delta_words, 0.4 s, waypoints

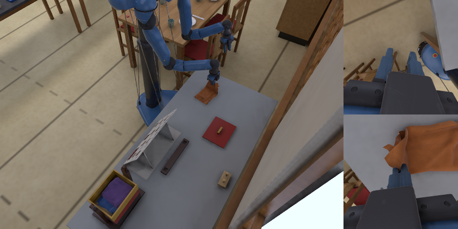R 321 1441 1320, 10 99 11, -66 15 -73, 3. L 455 1356 1611, 18 98 -11, -89 11 -44, 30. Base. Camera 1531, 0 82 58, 100 0 0

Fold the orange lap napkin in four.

R left 18 up 1 near 20 tipaway 4 tipright 3 close 3 L right 0 B500500500
